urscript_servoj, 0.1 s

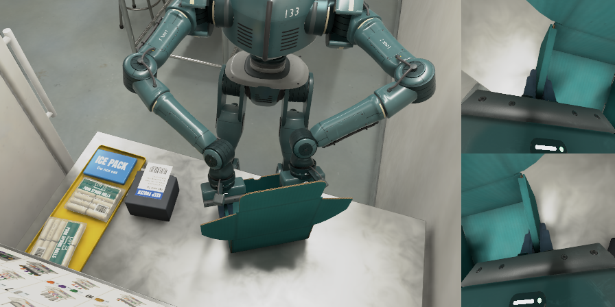R joints 88 19 -105 77 -106 56 46, 599 -49 52, 39 14 -91, 33 -94 0, 9. L joints 97 30 -118 99 -113 65 98, 532 151 49, 38 12 -92, 34 -94 1, 9. Torso joints 445. Base. Camera 1072 44 1005, -59 -10 -80, -15 99 -1
servoj([1.5363, 0.3310, -1.8402, 1.3435, -1.8507, 0.9738, 0.8076]) # right
rq_move(235) # right
servoj([1.6945, 0.5190, -2.0560, 1.7206, -1.9762, 1.1395, 1.7051]) # left
rq_move(234) # left
set_torso([0.445])
set_base([0.000, 0.000, 0.0000])

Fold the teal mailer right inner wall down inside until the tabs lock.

servoj([1.5341, 0.3194, -1.8510, 1.3355, -1.8658, 0.9781, 0.8156]) # right
rq_move(245) # right
servoj([1.6924, 0.5255, -2.0559, 1.7235, -1.9795, 1.1292, 1.7023]) # left
rq_move(240) # left
